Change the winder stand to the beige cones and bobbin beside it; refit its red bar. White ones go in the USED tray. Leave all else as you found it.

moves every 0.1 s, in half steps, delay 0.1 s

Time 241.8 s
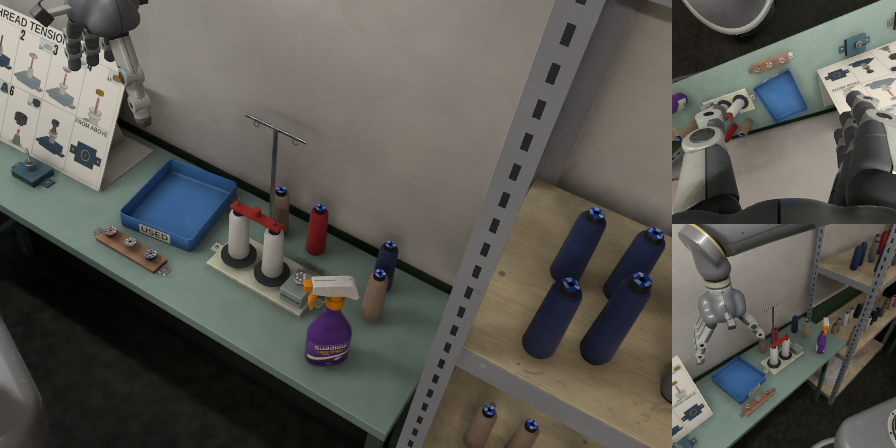C544 R430656479500600500440500580152t500408676i530590678m500590678r470590678e424559385

hold
Ri500503499r500503499
Ri500513494r500513494
Ri500520490r500520490
Ri500527483r500527483
Ri500521485r500521485
Ri500513489r500513489
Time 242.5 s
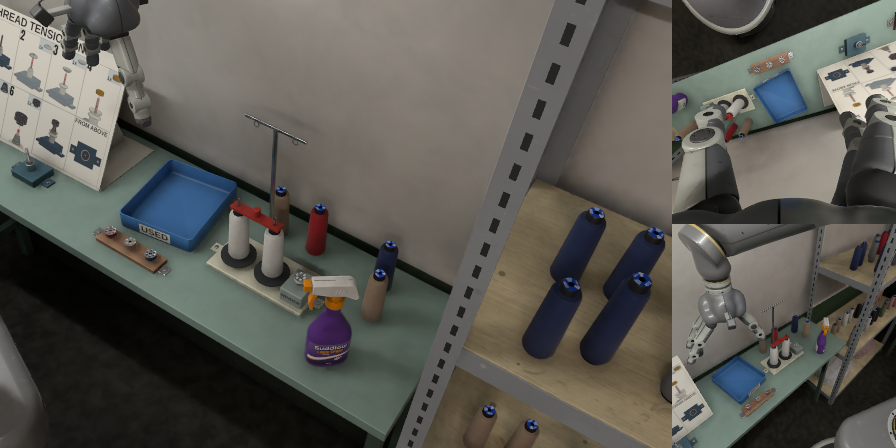C544 R430656479500600500440500580152t500407676i530615665m500590678r470615665e424559385

Ri500507494r500507494
hold
Rt500501500m500499500
R511504490500494500500t500509500m500491500
R525510474500486500500t500512500m500488500
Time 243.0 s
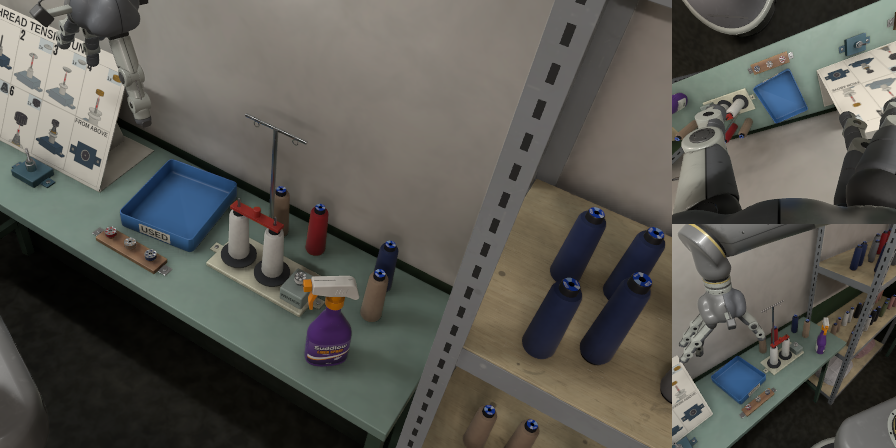C544 R430656479500600500439500580152t500408676i530625656m500589678r470625656e424559385

R541514458500478500500t500511499m500489499
R553518446500470500500t500509499m500490499
R561522439500466500500t500507500m500489500
R564524436499466498500t500507500m500488500
R564526437499464498500t500507500m500488500
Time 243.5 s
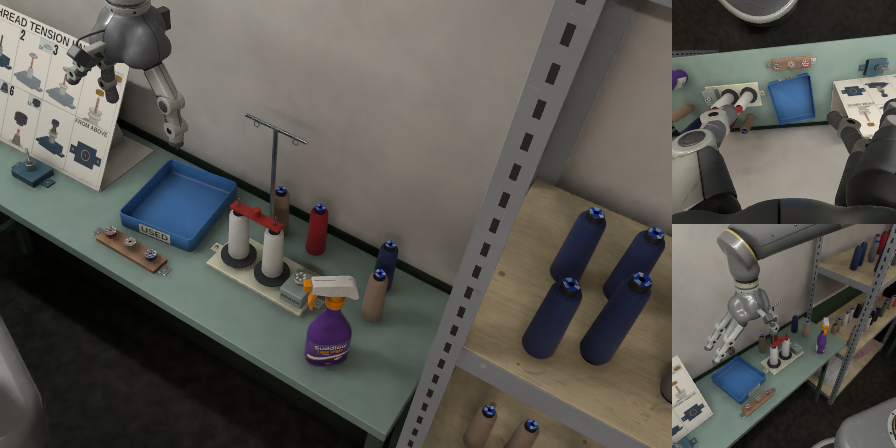C544 R443661466500600500421500561122t500424676i530625657m500570678r470625657e424556377

R562526441500464500500t500507500m500488500
R563526443499464498500t500508500m500488500
R564526445499464498500t500508499m500488500
R564528449499464498500t500509500m500488497
R565530451499464498500t500509500m500490494
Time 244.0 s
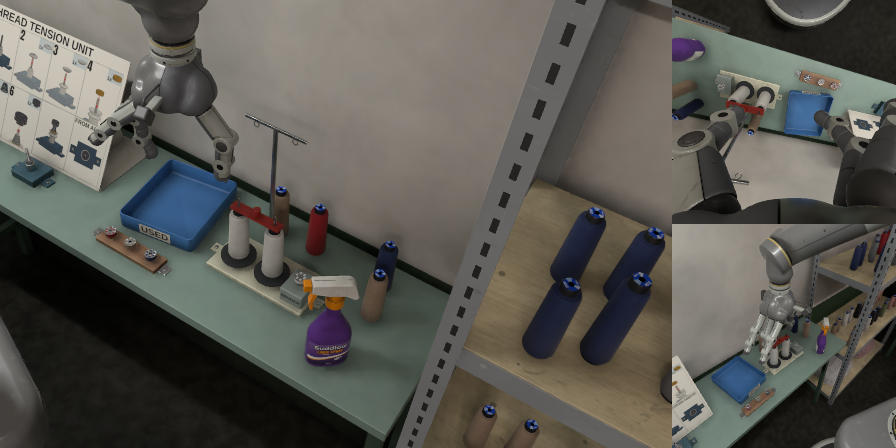C544 R461669450501600500405500530093t500435676i530625657m500551678r470625657e425554369

R563530452499466498500t500510500m500494495
R564530453500466500500t500510500
R563528456500466500500t500510500
R558526459499468498500t500510495
R546522467499474498500t500502500i500499501m500495499r500499501
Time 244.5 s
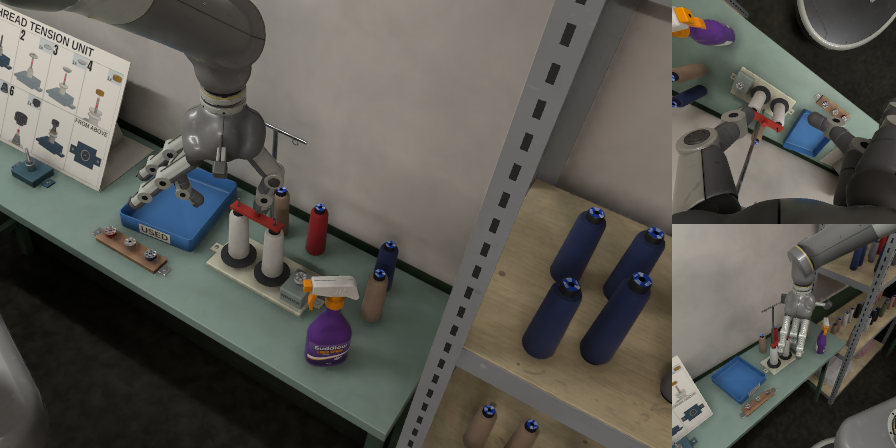C544 R478677437500600501400500497071t500448676i530625657m500543672r470625657e431555367

R531514477499482498500t500511499i500494505m500483496r500494505
R519508488499490498500t500504500i500499501m500496499r500499501
R508504494500496500500t500512498i500496504m500491498r500496504
R502500499500498500500t500499495i500503497m500510502r500503497
R500500500t500501500i500499500m500502501r500499500
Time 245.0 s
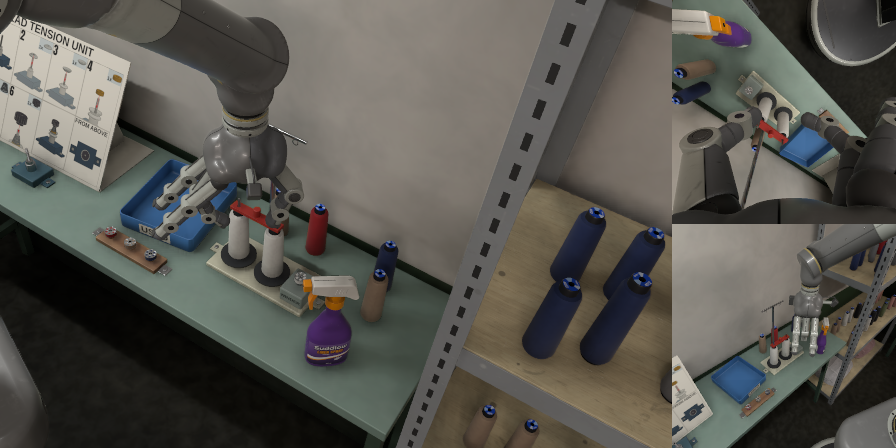C544 R485680433501600501401501484049t500459674i530622659m500532670r470622659e435556366

Rt500496497i500503497m500510502r500503497
Rt500497498i500503497r500503497
Ri500503497r500503497
Ri500503497r500503497
Ri500503497r500503497
Ri500507494r500507494
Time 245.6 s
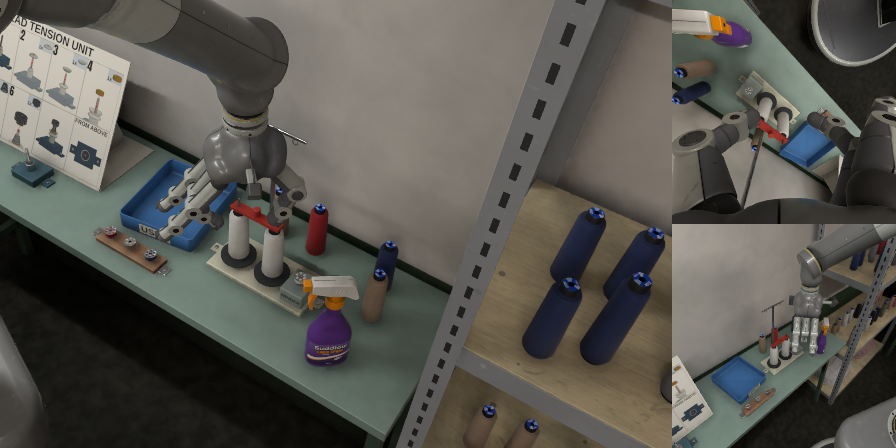C544 R485680433501600500401501484064t500455670i530618663m500542672r470618663e435556366

Rm500499499
R508512503500496500500t500506494m500491488
R521532505500490500500t500512488m500488488
R536556508500482500500t500511489m500490491
R547572512500476500500t500507493m500491497
